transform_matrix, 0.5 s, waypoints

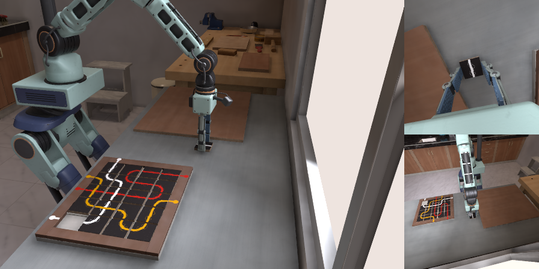R 578 -80 26, 0 0 -100, -6 -100 0, 54. Base. Camera 761 -1087 573, -17 88 -45, 98 19 2
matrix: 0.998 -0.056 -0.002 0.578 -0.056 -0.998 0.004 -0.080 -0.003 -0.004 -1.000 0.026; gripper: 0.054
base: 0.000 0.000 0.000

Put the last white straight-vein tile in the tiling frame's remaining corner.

matrix: 0.998 -0.056 -0.002 0.577 -0.056 -0.998 0.004 -0.082 -0.003 -0.004 -1.000 0.043; gripper: 0.047
